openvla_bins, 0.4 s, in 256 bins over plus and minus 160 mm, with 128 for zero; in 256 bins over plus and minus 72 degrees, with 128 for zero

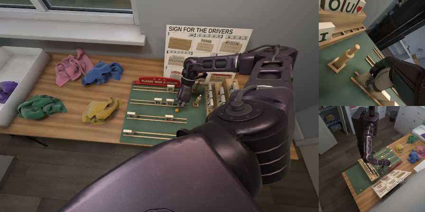R 121 -23 672, -15 36 92, -9 92 -38, 8, tips 13 31 104, 18 51 104, 4 52 103, -8 34 55, -18 33 50. Base. Head -32 64. Camera 656, 0 -44 -90

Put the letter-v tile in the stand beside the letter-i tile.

131 126 106 126 129 138 0 128 128 128 128 128 128 128 128 128 128 128 128 128 128 128 128 128 128 128 128
